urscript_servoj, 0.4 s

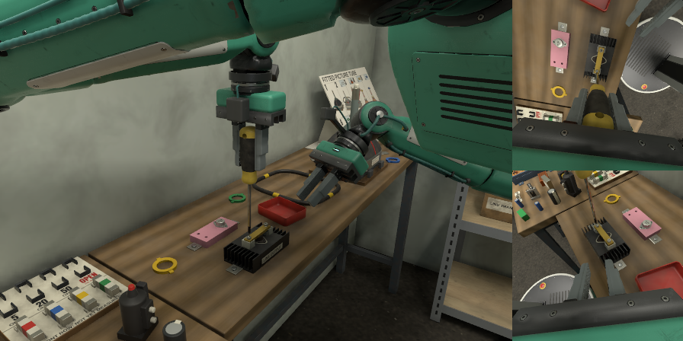R joints 8 20 -38 120 -125 73 -40, 391 32 102, 2 77 -63, 100 -3 -1, 24. L joints 70 46 -82 133 75 -95 17, 401 163 201, 0 1 -100, -93 -37 -1, 31. Torso joints 685. Camera -116 492 414, 78 -51 -35, -55 -83 0
servoj([0.1380, 0.3504, -0.6562, 2.0961, -2.1745, 1.2802, -0.6963]) # right
rq_move(200) # right
servoj([1.2224, 0.8096, -1.4353, 2.3131, 1.3099, -1.6571, 0.2881]) # left
rq_move(182) # left
set_torso([0.685])

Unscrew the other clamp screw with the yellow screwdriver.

servoj([0.1365, 0.3507, -0.6567, 2.0939, -2.1749, 1.2776, -0.6992]) # right
servoj([1.2771, 0.8185, -1.5007, 2.3197, 1.3144, -1.6078, -0.5537]) # left
rq_move(255) # left
set_torso([0.687])
